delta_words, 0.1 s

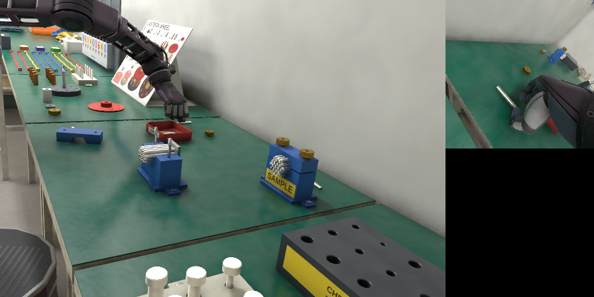R -103 301 1081, 6 100 7, 75 0 -66, 9, tips 15 24 91, 15 55 92, 5 37 62, -8 34 55, -18 33 50. Base. Camera 312, 4 32 95, 99 -11 0

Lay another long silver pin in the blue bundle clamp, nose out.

R down 14 away 1 tipaway 0 open 1t500500500i500500500m500500500r500500500l501500500 B500500500
